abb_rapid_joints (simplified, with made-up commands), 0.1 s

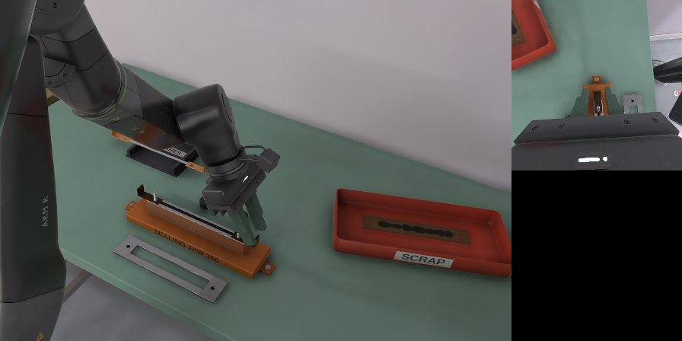R joints 50 30 106 -32 53 -62, 206 -402 83, -35 -23 -91, -55 83 0, 29. Torso joints 373. Camera -251 -117 666, 66 -40 -64, -48 -88 6
MoveAbsJ [49.6,29.5,105.7,-31.8,52.6,-62.0], v10, fine, tool0;
g_MoveTo 28.6;
Set_torso [373.4];

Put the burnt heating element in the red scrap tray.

MoveAbsJ [49.8,31.6,106.9,-33.4,49.5,-59.7], v150, fine, tool0;
